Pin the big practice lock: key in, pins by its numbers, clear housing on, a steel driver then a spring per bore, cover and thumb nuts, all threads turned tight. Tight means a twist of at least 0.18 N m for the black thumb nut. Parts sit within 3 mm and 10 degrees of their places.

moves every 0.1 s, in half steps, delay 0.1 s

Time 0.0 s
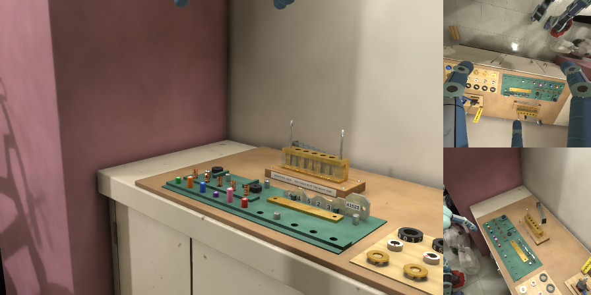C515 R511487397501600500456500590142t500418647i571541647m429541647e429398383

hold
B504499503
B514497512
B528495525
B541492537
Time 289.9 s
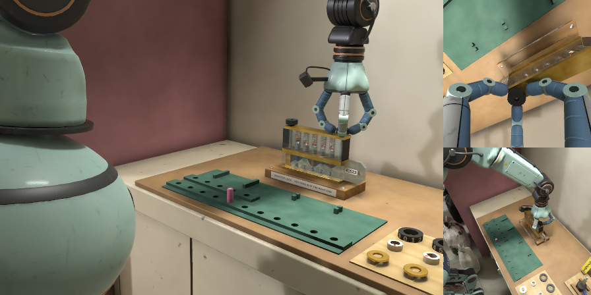C515 R564550481500600500505500600031t500476632i521512633m480512633e509434440

R500500500500390500500
R500500500500390502500
R500500500502390502500
R500500500502390500500
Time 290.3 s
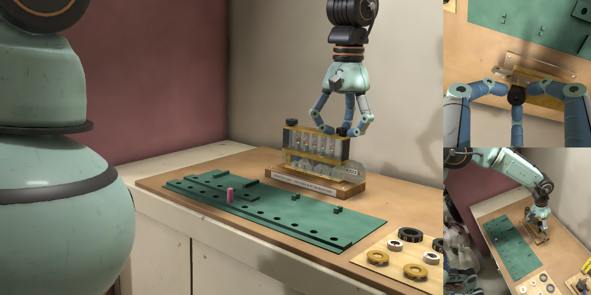C515 R564550481500600500438500578031t500476632i521512633m480512633e509435440

R500500500502388500500
R500500500500388500500
R500500500500390500500
R500500500502398500500
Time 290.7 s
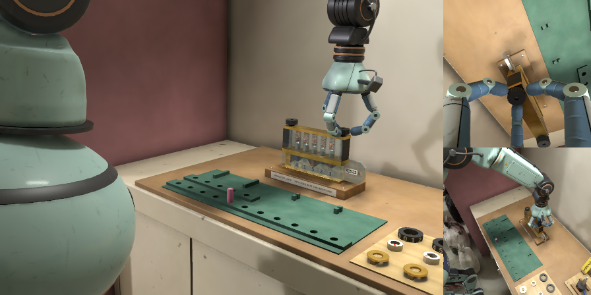C515 R564550481500600500400500507031t500476632i521512633m480512633e509435440

R500500500502436500500
R500500500500476500500
hold
hold
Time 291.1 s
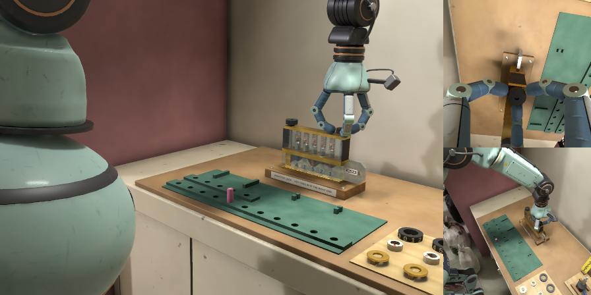C515 R564550481500600500409500459031t500476632i521512633m480512633e509435440

R500500500500506500500t500505500i495498500m504498500
R500500500500512500500
R500500500500516500500i495498500m504498500
R500500500500524500500t500498500i500499500m504497500
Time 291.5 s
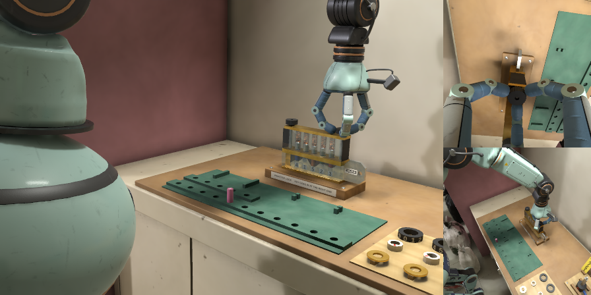C515 R564550481500600500407500464024t500480632i517510633m483510633e509435440

R500500500500558500500m504497500
R500500500498592500500t500503498i494496496m505497497
R500500500498606500500t500511494i484492489m513492489
R502500500500608500500t500518489i477488481m521487480
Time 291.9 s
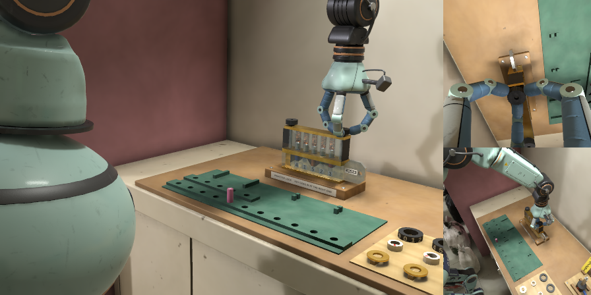C515 R564550481500600500400500503023t500478632i517509633m485509633e509435440

R502500498500610498500t500520487i475486478m523486477
R500498498498612498500t500518488i477486479m523486479
R500498500498610500500
R500498500500610500500i477486480
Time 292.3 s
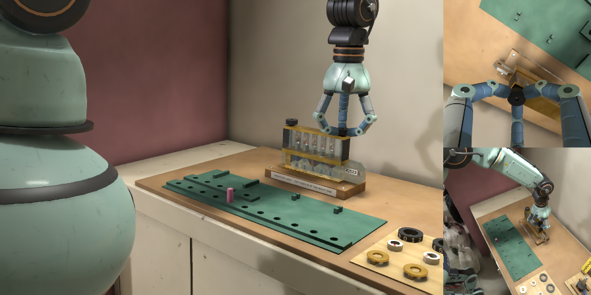C515 R565550481500600500442500582019t500482631i515509631m485508631e509435441

R498498498500610500500
R498498498500610500500
R498498498500608500500
R498498498500608500500
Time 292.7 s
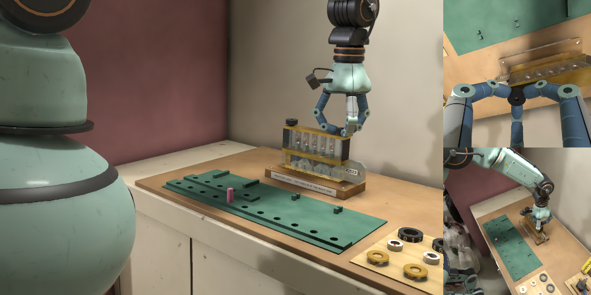C515 R565550481500600500520500598019t500482631i515509631m485508631e509435440

R498498500498610500500
R498498500498610500500
R498498500500612500500
R496498500500610498500
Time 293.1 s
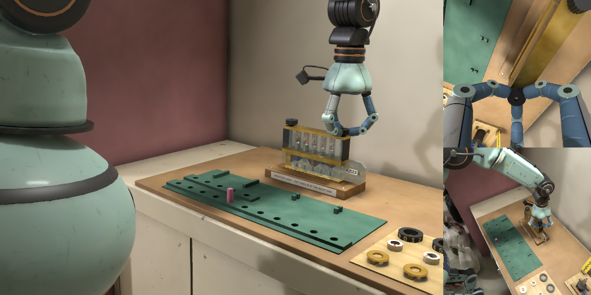C515 R565550481500600500585500553019t500482631i515509631m485508631e510435440

R496496500498610498500
R496496500500610500500t500517487i478485480m524488479
R498498500500610500500
R498498502498610500500
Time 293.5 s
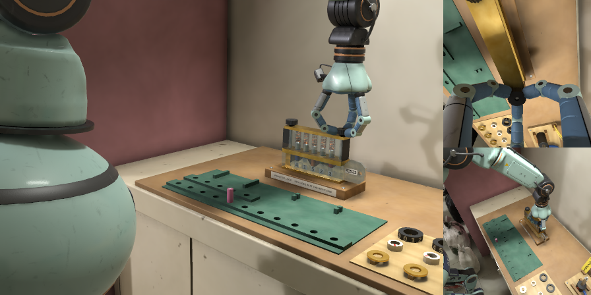C515 R565550481500600501596501473019t500482631i515509631m486509632e510435440

R498498502498610500500t500515489i478487482m521487481
R498496502500610498500t500512492i481491487m517488486
R498496500500610498500t500514491i478491484m518485484
R498498500498604500500t500516489i474493481m519481480
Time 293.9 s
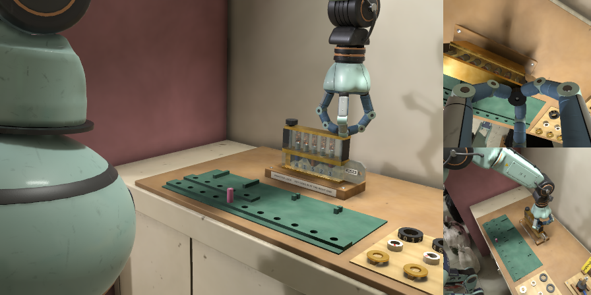C515 R565550481500600500547501412020t500482631i518504631m489514631e509435440

R498498500498566500500t500517488i473493479m518480479
R500498502500524500500i473492479m516479480
hold
Ri473492479m516478480
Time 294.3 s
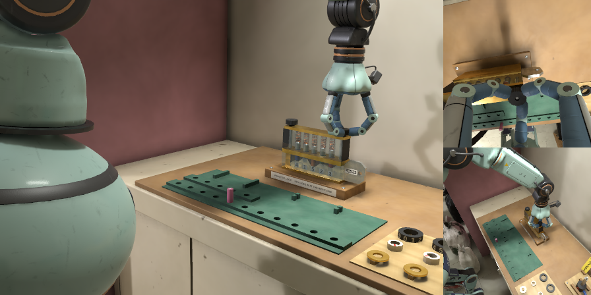C515 R564550481499600500509500400019t500482631i517506631m491514631e510435440

hold
hold
R500496502498522500500i473493480m515477480
R500496502498552500500
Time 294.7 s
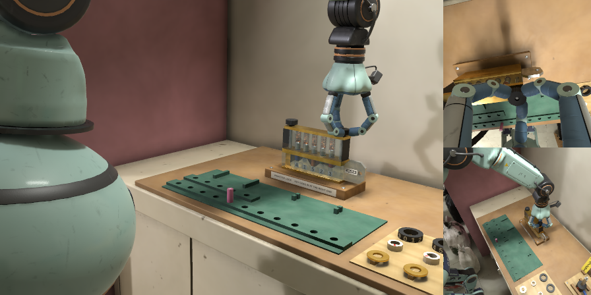C515 R565550481499600501508501400019t500482631i517506631m491514631e510435440

R500498502500572498500m515476479
R500498500500578498500
R500498502498578500500i473494480m515475479
R500498502498578500500
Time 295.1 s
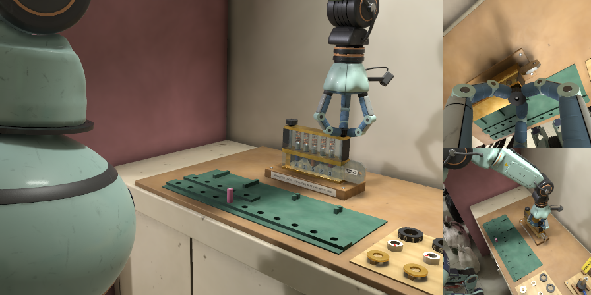C515 R565550481500600501458501409019t500482631i517506631m490514631e509435440

R500496500500560500500
R500498500
R500498498500508500500t500517487i470498479m515477480
hold
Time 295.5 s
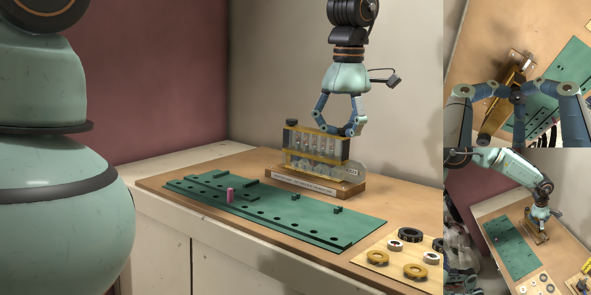C515 R564550481500600501431500428019t500482631i518504632m487511632e509435440

Ri470499479m518478479
R498498498t500516488i469498478m523486479
Rt500508494i481495488m513497491
R488494498500496500500t500499501i499497500m499507504
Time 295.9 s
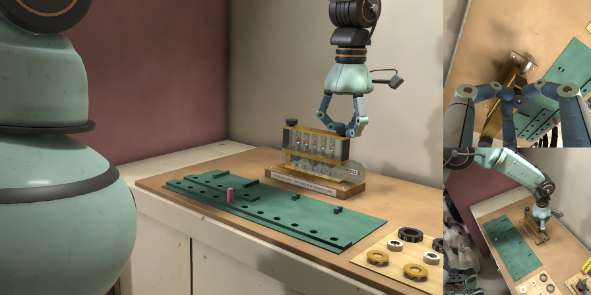C515 R566551481500600500431500428014t500487629i514508630m487490625e510435440

R488494498500490500500t500495501i504499501m494509505
R490496498500484500500t500494501i505501501m492511505
R492500498500466500500t500493501i505503500m490512505
R496502498500432500500t500494501i503505500m493515504
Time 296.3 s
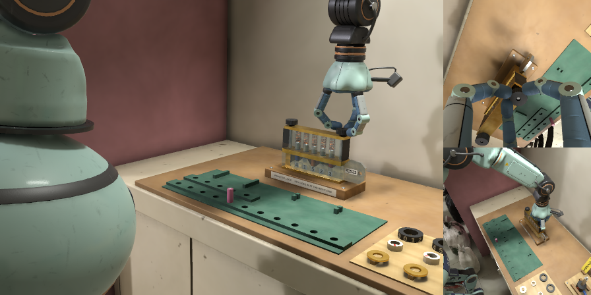C515 R565550481500600500438500422024t500481631i520506632m481497629e509435440

R498500500502404500500t500495501i502505500m497512503
R500500500502394502500t500499501i500503501m502509502
R500500500500394500500i499501500
R500502500500392500500
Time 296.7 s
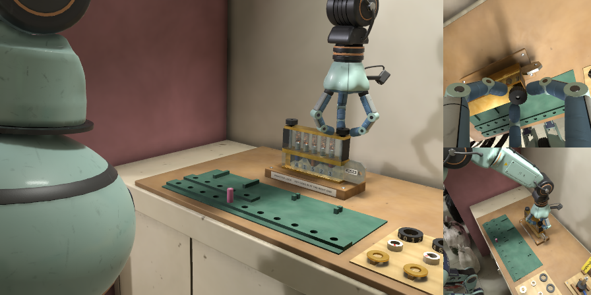C515 R564550481499600500502500400033t500476633i522511633m478511633e509435440

R500500500500392500500i499500500
R500500498502394502500m501500500
R500500500502410502500
R500500500500450500500
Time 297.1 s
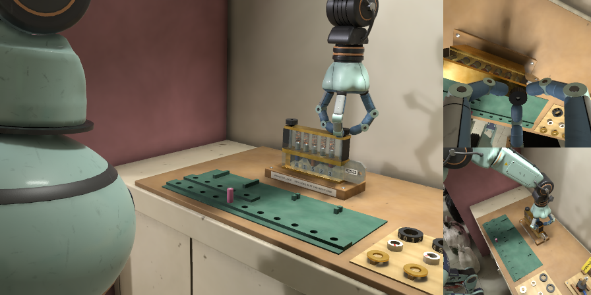C515 R564550481499600500572501431032t500476633i521511633m479512633e509435440

hold
hold
R502500500500500500500
hold
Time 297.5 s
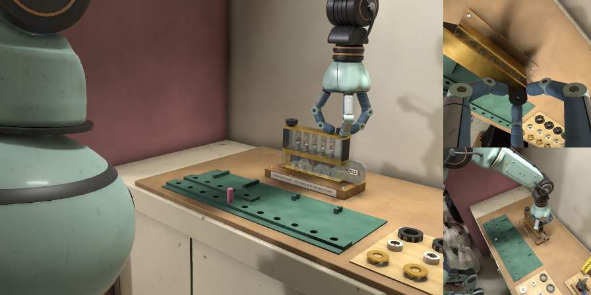C515 R564550481500600500581500441031t500476633i521511633m480512633e509434440

R500500500
hold
Rt500505500i495498500m505498500
R500500500500506500500
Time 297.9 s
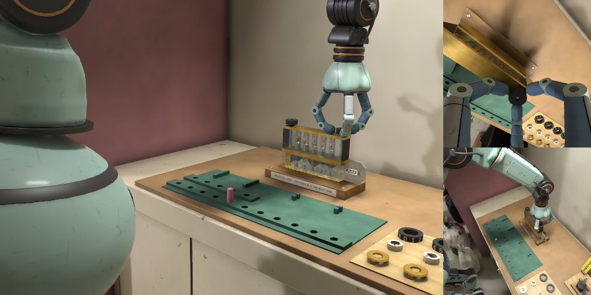C515 R564550481500600500581500441031t500477633i521511633m480511633e509435440

R500500500500510500500i495498500m505497500
R500500500500514500500t500504500i500500499m500500499
R500500500500524500500t500506496i490494493m510494493
R500500500500552500500t500513490i480489484m519489484
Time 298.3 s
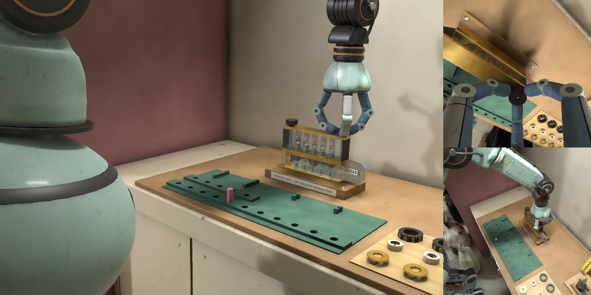C515 R564550481500600500575500434024t500481633i518510633m483510633e509435440

R500500500500580500500t500517486i474486477m525485477
R500498500500594500500i475488479m523485479
R500498500500598498500t500516488
R502496500498598498500i473492480m517481481
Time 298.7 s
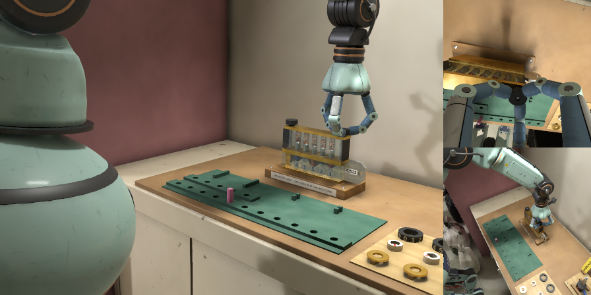C515 R564550481500600501527501404019t500483631i518504631m490514631e509435440

R498496500498592500500i474496482m516478481
R496496498500556500500i474499483m514475481
R494496498500522500500i475502484m513472481
hold
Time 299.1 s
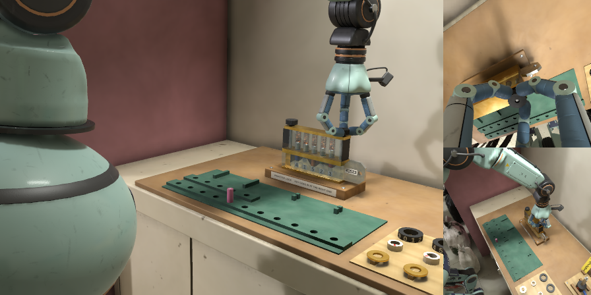C515 R565551481500600501475501403018t500484630i515497629m493518630e510435440

Ri476505484m511470480
Ri475506485
Ri475507484m510469479
R494496500500520500500i475508484m510468479
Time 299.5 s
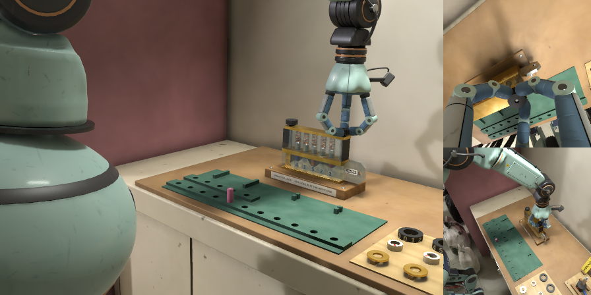C515 R565551481499600500474500403018t500484630i515498629m493518630e510435440

R492496500498548500500t501516488i475509485m509467479
R492496500498564498500
R492496502498568498500t501517487i476508485m508465478
R490494504500550500500t500515489i480496483m513477482
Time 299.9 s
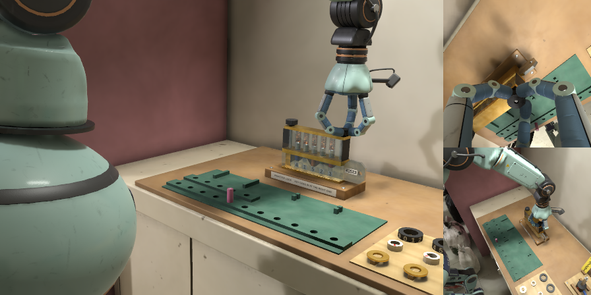C515 R566551480500600500443500418015t500484630i512500629m495518629e510435440

R488494506500522500500
hold
Rt500514490m508478485
hold
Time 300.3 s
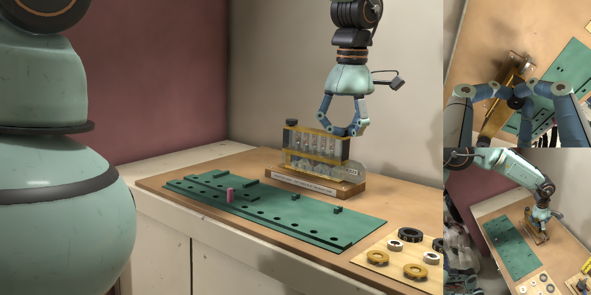C515 R566551480499600501430500428015t500484630i512496628m500518627e510435440

hold
R490492506498494498500t500509494i488499491m506487491
R490492506498490498500t500502499i498500499m501497499
R490492506500484500500t500498500i501501500m498501500
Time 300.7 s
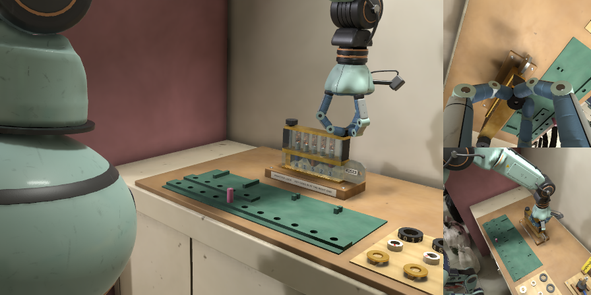C515 R566551480500600501431500427015t500484630i513496628m501518627e510435440

R490494504500474500500t500497500i502503500m496501501
R492496504500446500500t500493501i506507500m489503501
R494498502500418500500t500492502i506510501m484500504
R498498500500406500500i506511501m480496504
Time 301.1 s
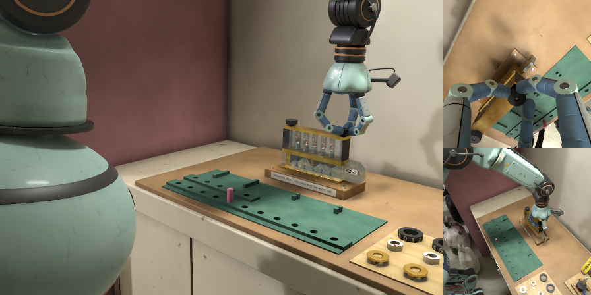C515 R565550481499600501456500410027t500478631i520500630m495521628e509435440

R500500500500406500500t500500501i502514502m489496504
R500500500500406500500i499508501m494494502
R500500500500406500500i497503501m498495501
R500500500502406500500
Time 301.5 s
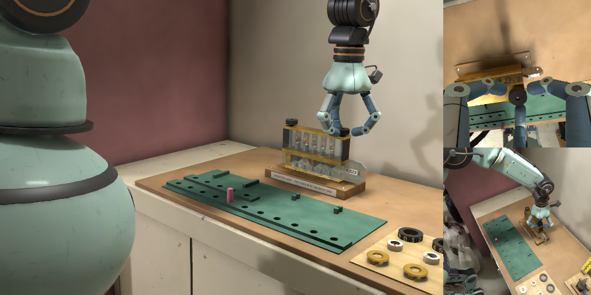C515 R564550481500600500525500403034t500476632i522513632m480515632e509435440

R500500500502406500500
R500500500500406500500
R500500500500406500500
R500500500500406502500
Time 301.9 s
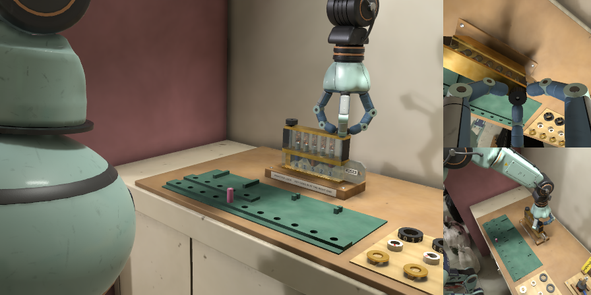C515 R564550481500600500582500443032t500476632i520512632m479512632e509435440

R500500500502412502500
R500500500502446500500
R500500500500480500500
R500500500
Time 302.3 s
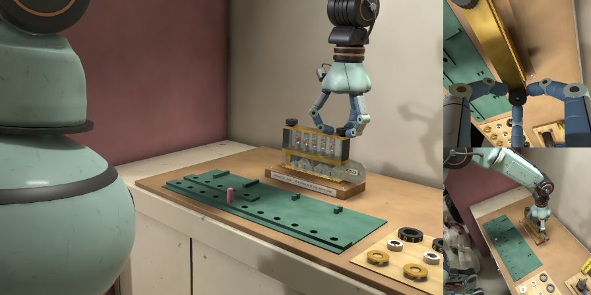C515 R564550481500600501599500488032t500476632i520512632m479512632e509435440

hold
hold
R500500500500506500500t500504500i496497500m504497500
R500500500500510500500
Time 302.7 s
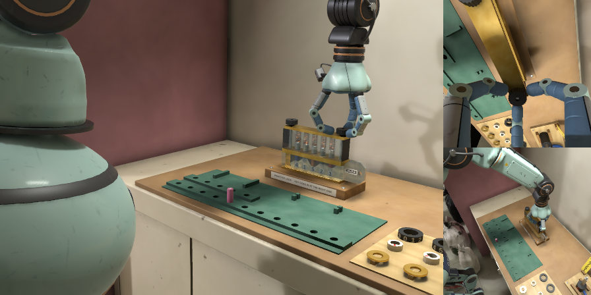C515 R564550481499600500599501490031t500476632i520512632m480512632e509435440

R500500500500514500500t500504500i496497500m504497500
R500500500500524500500t500503500i499500500m500499500
R500500500500552500500t500503500i500501500
R500500500500582498500t500505496i490495493m510494493
